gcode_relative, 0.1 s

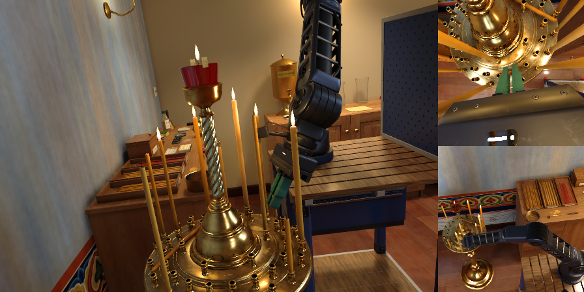R 427 650 169, 49 10 -86, 21 -98 0, 7. Camera 508 1255 478, 3 -96 -27, -99 0 -14

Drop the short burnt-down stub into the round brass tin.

G91 G1 X-3.7 Y-3.4 Z2.9 A0.3 B0.5 C0.0 S0.5
